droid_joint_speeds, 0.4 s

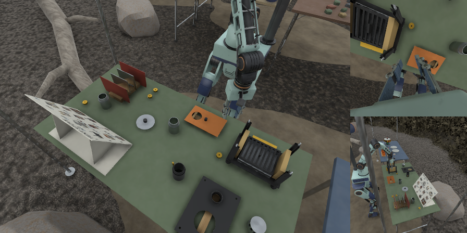R joints 12 34 42 113 -31 45 11, 447 163 187, 0 1 -100, 59 -81 -1, 44. Torso joints 356. Base. Camera 1024 240 866, -50 -33 -80, -55 84 0

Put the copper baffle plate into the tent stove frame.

[0.38, 0.15, -0.12, 0.38, -0.43, -0.43, -0.70, 0.68, 0.001, 0.000, 0.000, 0.000]
